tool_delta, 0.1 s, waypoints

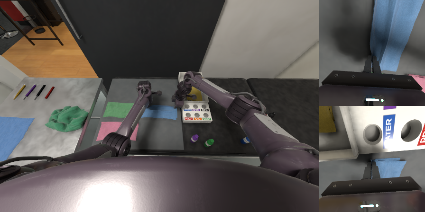R 114 712 431, -14 99 1, -2 0 -100, 3. L -85 712 436, 0 100 0, -1 0 -100, 3. Base. Camera 733, 0 85 52, 100 0 0

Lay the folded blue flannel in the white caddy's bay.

R497504480500500500502 L500504480500499499502 B500499500
